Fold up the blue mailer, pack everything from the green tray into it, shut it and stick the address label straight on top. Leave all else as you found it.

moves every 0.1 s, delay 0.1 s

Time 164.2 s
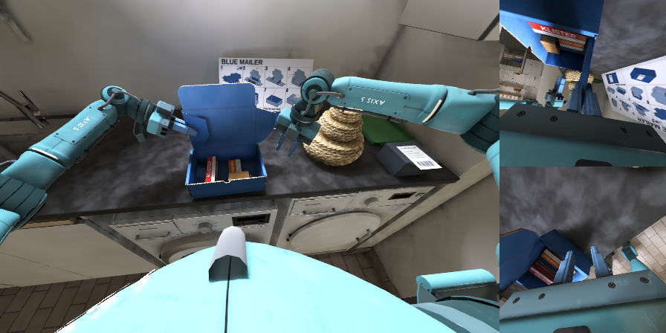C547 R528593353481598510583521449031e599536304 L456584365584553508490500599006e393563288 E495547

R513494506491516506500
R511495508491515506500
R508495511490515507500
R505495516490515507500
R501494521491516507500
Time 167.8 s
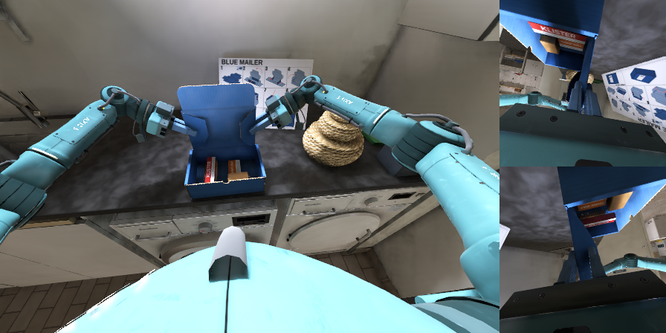C547 R499584370417555490512501401019e584553311 L456584365584554508490500600007e393563288 E495547

R494500501499500502491
hold
hold
R498500499500499500500
hold
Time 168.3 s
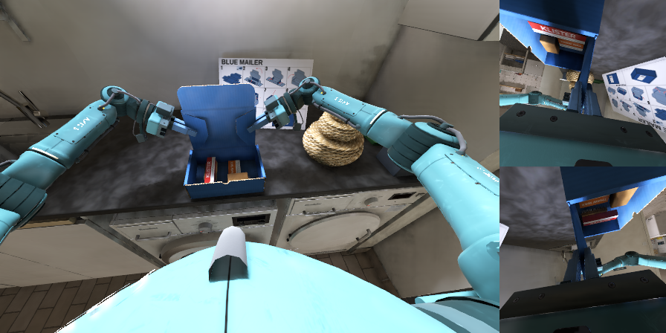C547 R498584371416553490511500401009e583554311 L456584365584554508491500600007e393563288 E495547

hold
R500500500500500500500 L500500500500500500500
hold
hold
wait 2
R500500499500500500495 L501500501500498500500
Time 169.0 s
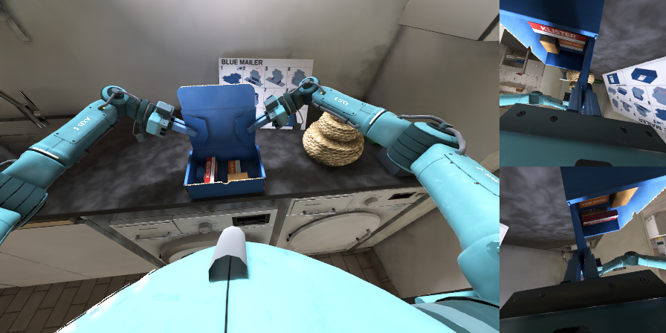C547 R498584371416553490512500401008e583554311 L456584365584554507491500600006e393563289 E495547

L502499501501498499516
R499501498500499500500 L502499502
hold
L501500501500499500500
L499499500
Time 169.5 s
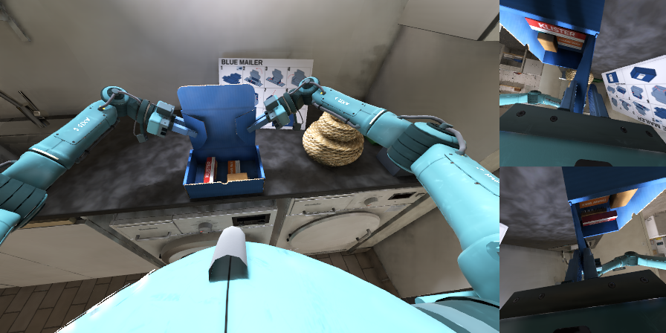C547 R498584371416553490512500401006e583554311 L456584366584553509490500599023e393563288 E495547

L488493498
L477486497
L470482497
R500501499501500500500 L472481497500500501504
R501501495507500501500 L479480499498500508500
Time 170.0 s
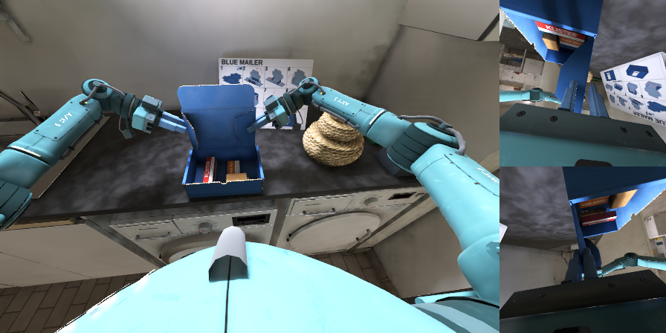C547 R498584371416553490512500401006e583554311 L447578365584553509489500599024e390561287 E495547

R501502491514500502500 L488480501497500515503
R502502488517500502500 L497480501497500519500
R503503488518500502500 L504482499497500520503
R503504488518500502500 L516485496497500520500
R502505489518500503500 L528487492497500519500
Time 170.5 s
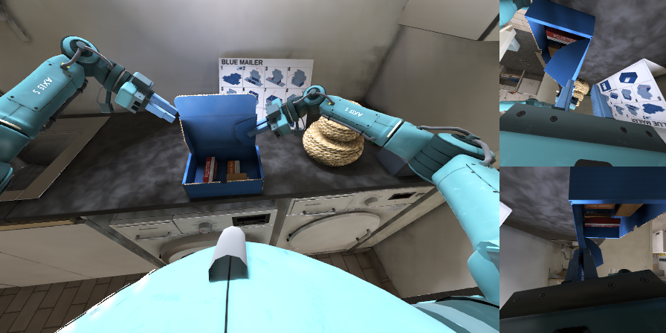C547 R498584366414551504511527404006e592557306 L444568365566575507489501599033e390549290 E495547

R502506489518499503500 L536488490497500519500
R502506489518499502500 L538488489496500519505
R503507490518500502500 L540488488496500519500
R503507491516500502500 L540489488497500519500
R502505494510500501500 L541489486497500519500
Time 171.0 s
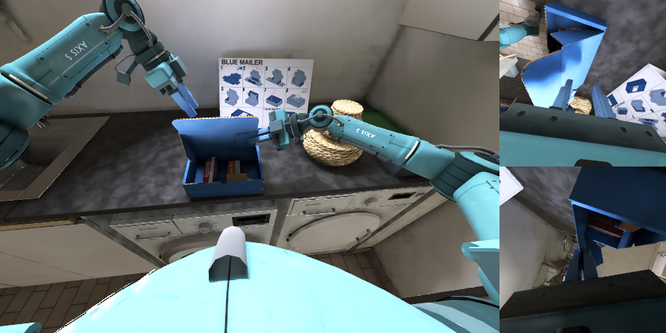C547 R499587360412544520510557418006e602561298 L463562359536593502489503599038e401537299 E495547

L542491484497500517500
L542498477498500512500
L539505473499500507503
L524506481
hold
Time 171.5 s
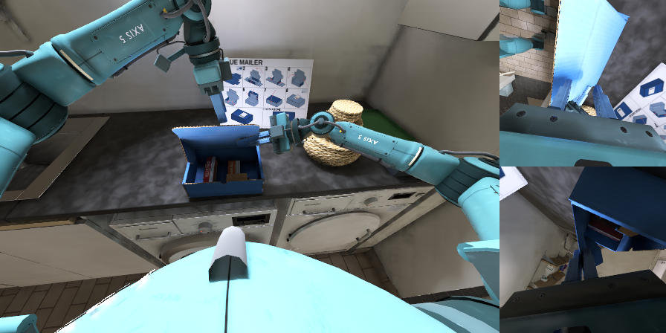C547 R499588359412542522510561422006e603563296 L483560348514599499488503599041e418529305 E495547

hold
L500500500
hold
hold
hold
L498505494498504500503
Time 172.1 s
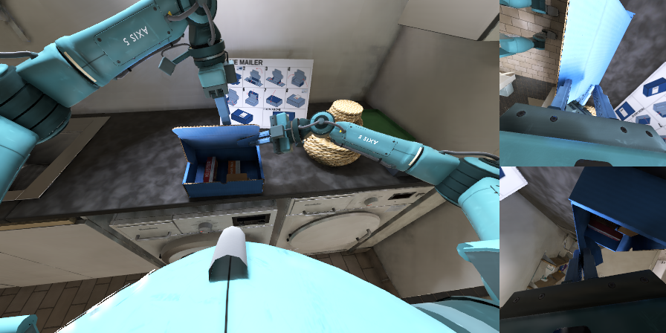C547 R499588359412542522510561421006e603563296 L484560347514599499488503599041e419529306 E495547

L496511488497507500511
L496516487496505500500
L499520489496502500506
R501499503500501501500 L499523493496501500500
L499525497497501500504
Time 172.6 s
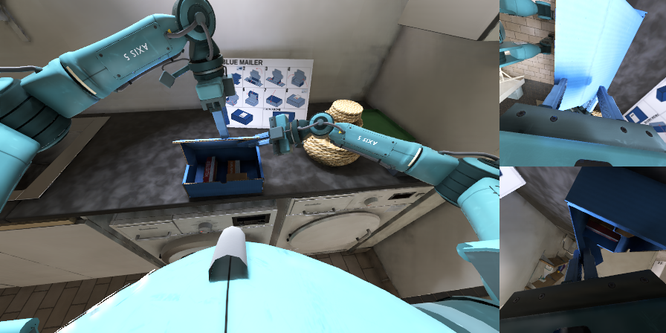C547 R499589358412543521511562422006e603563296 L483567342515599492495508599057e416533305 E495547

L498526503497500500500
L499525508498500500495
R500496500 L499522512499500500500
L499519514501500500486
L499512510506500499500
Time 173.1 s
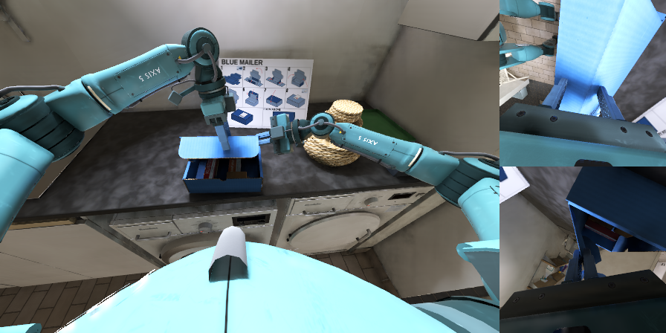C547 R500589360412543523510562422006e603563296 L483577344515598487495514599054e417538306 E495547

L499508504512499498485
L499506502515499497500
L499504499514499497500
L500503499509499498500
L500504499504500499500
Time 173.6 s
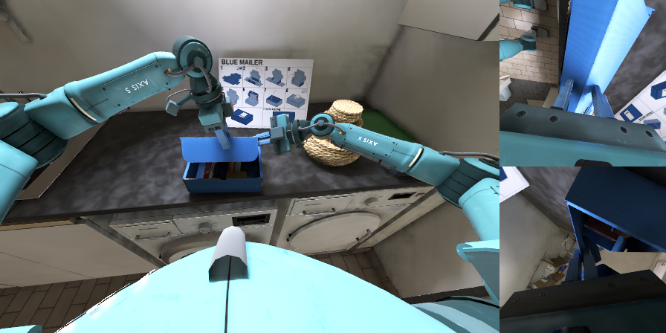C547 R500589359412542523510562422006e604563295 L483579346520598508494493600036e410540303 E495547

hold
hold
L500504500499500500490
hold
hold
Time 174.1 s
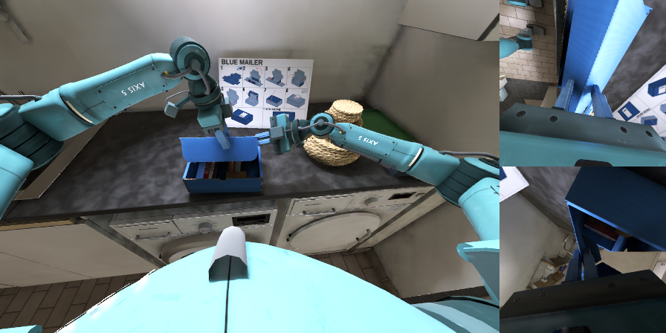C547 R499589359412543523510562422006e603563296 L483578346520597510494491599031e409540303 E495547

hold
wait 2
R500500497505500501500 L501510494505500500504
R500502495511500501500 L501515490511500500500
R500504493513500502500 L501519487513500500500
R500504493513500502500 L501520488513500501504
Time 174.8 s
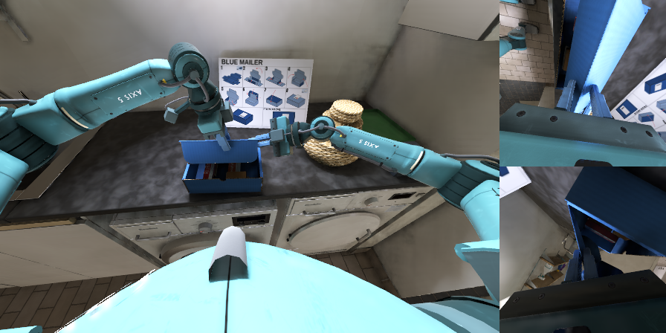C547 R499590358412541526510568428006e605564294 L483580344520596518494483598029e405541301 E495547

R500505494513500502500 L501521490512500501500
R499504495513500502500 L500521491512500500500
R499505495513500502500 L500522492512501500500
R499505495513500502500 L500523492512500501500
R500505495513500502500 L500523494512500501500
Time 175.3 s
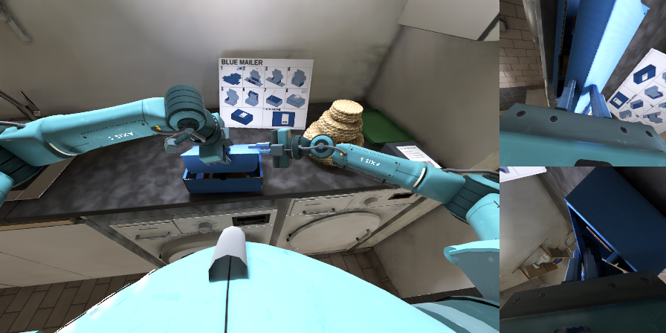C547 R500594355412532535510585448006e607569289 L483588340520588542494458591029e399546297 E495547

R500505496512500502500 L500522495511500500500
R499502497507500501500 L500517497507500500500
hold
hold
hold
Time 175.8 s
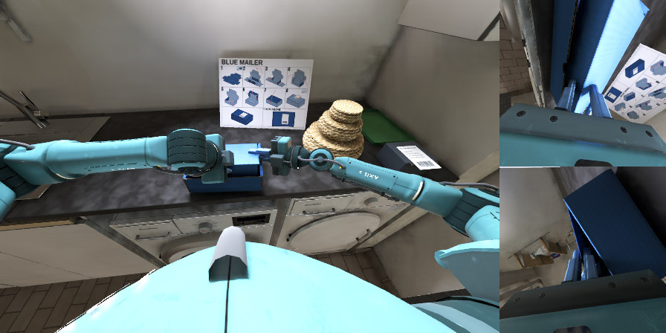C547 R500597354413526541511593464006e607573286 L483593338520579558494442581028e397551296 E495547

R500497499498499502511 L501507500497500501514
L501508500495499501500
L501508500494499501500
R502502498499500501500 L501505501495499501513
R511501496 L501503500496499502500
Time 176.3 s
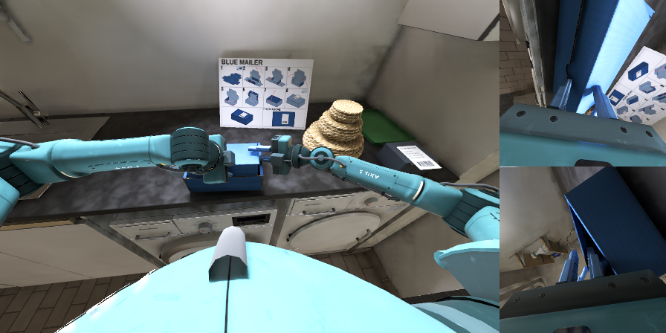C547 R500596354412526540510592463018e607573285 L483595337518582554494446584043e399551296 E495547

R522500493 L501502500497499502500
R530498493 L501502500498499501500
R532498492 L500502499497499500505
R535491491498501502500 L500504497492500500500
R537485490494503503500 L500505494487501500503
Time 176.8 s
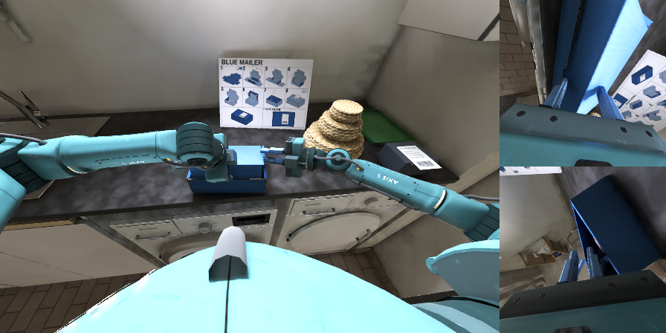C547 R509595351412525540509592462017e614574276 L483596338515585551494449586057e401551298 E495547

R530481494490506506500 L500506493483502499500
R520480497487508508503 L500506494483502499500
R512481499486509509500 L500506495484501499503
R510481501486509509500 L500507495485501500500
R510482501486510510500 L500509496489501500500e503500502
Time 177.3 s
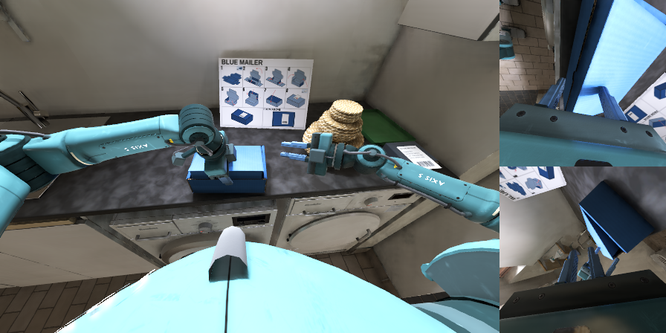C547 R525585348414522546493584447020e623565267 L483599335517595526495475597065e402550299 E495547

R510482501486510510500 L500512498493501500500
R510484500486509510500 L500513499496500500500
R510485501486509510503 L500512499496500500500
R512486501486509510500 L500508499
R513486500486509510500 L498502499499500500497
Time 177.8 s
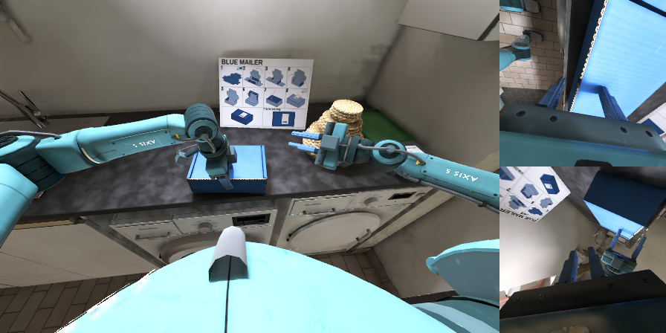C547 R530576348419520556468565431021e627555264 L483604333517598513496488599064e404552299 E495547

R514488500486509510500 L492486501499500499500
R515488500487509510500 L483471503498500499494
R516488499487509510500 L469471508498500497500
R518490499487509511500 L458485511498501495494
R518491499487509511503 L451495514497501494500
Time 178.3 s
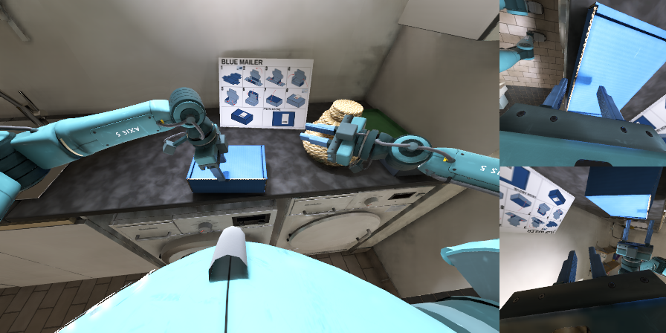C547 R538569348426520564446539425023e630545258 L476595335519598510497490599056e398548297 E495547

R519492499487509511500 L450497515497500494493
R520493498487509511500 L451497515498500495500
R520494497487509511500 L451497515498500495494
R520496497487509511500 L451498514498501495500
R522498496487509512500 L451498515498501495494
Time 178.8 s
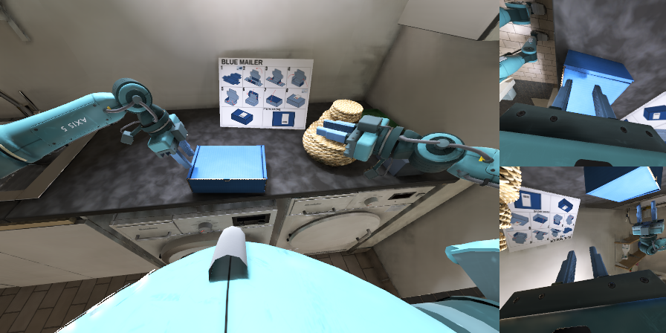C547 R549565347433520571429509430026e631539249 L451593343529596506497495600037e384548285 E495547

R523501494487508512500 L451497515498501495500
R524502493488508512500 L455497513498500495500
R525505493488508512500 L471499508498500497500
R526508491487508512503 L490500503499500499500
R528510490487508512500
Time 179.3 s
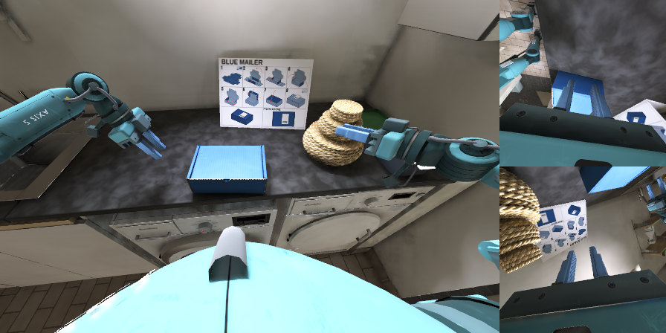C547 R561565343440523576420477444026e632536238 L428592349538593501497500600031e380549279 E495547

R529511489487508512500
R529511489488508512500 L500500500
R529512490488508512500e497504476
R530512491487508513500
R531512491487508513500
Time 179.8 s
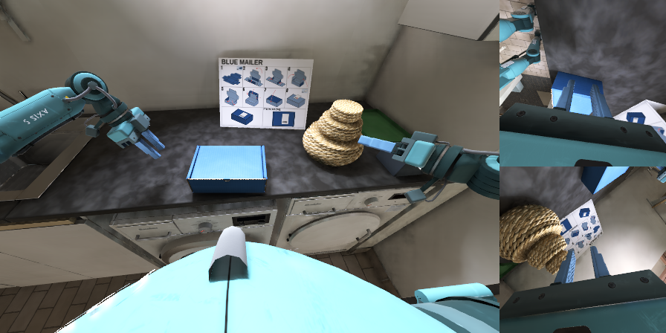C547 R576571337446527579422448464029e630537225 L428592350538593501497500600031e380549279 E495547

R533512492487508512500
R535511493488508512500
R536511494488508512500
R537511495488508513503
R537511495488508512500
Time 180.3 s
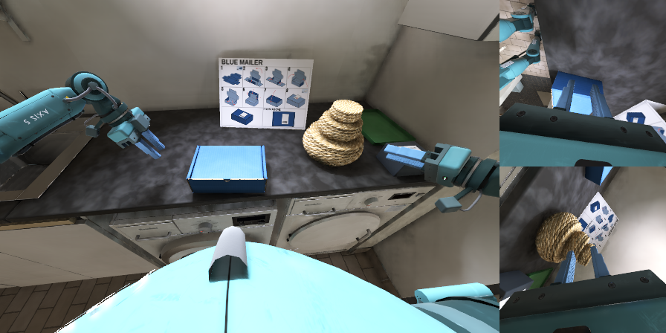C547 R594577333450533580434426489029e628535217 L428592350538593501497500600031e380549279 E495547

R538512495487508512500
R538512495487508512500
R538511496488508513500
R537510497488508512500
R538509498487508512503
